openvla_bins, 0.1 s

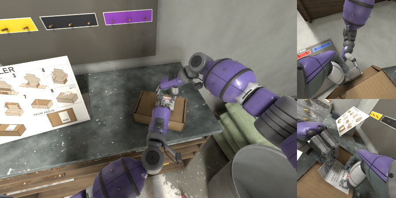R 83 1 627, -1 69 72, -97 -18 15, 33, tips 16 22 125, 21 70 125, 4 69 124, -13 71 122. L 70 44 571, 16 -25 95, -11 96 27, 0, tips 16 -42 122, 22 -57 124, 4 -57 124, -12 -54 120. Base. Head 9 49. Camera 566, 0 -65 -76

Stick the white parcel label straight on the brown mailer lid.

128 128 128 128 128 128 86 128 128 128 128 128 128 128 128 128 128 128 128 128 127 128 128 128 128 47 128 131 128 128 128 128 128 127 128 128 126 128 128 128 128 128 128
